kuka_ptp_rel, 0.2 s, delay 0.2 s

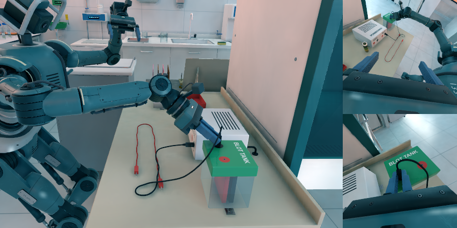R joints 101 55 -98 77 -122 53 -129, 687 -431 1007, 77 -23 -60, -29 -96 0, 12. L joints 80 45 -24 110 -67 88 3, 391 128 1207, 21 -83 -52, -95 -30 10, 110. Torso joints 309. Base. Camera 513 -1049 1344, 7 92 -39, 100 -6 4

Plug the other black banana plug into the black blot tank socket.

R: PTP_REL {A1 -0.14, A2 -0.14, A3 -0.02, A4 -0.28, A5 -0.02, A6 -0.21, A7 -0.05}
R: GRIP(28.2)
L: PTP_REL {A1 -0.01, A2 -0.05, A3 -0.06, A4 -0.08, A5 -0.05, A6 0.00, A7 -0.05}
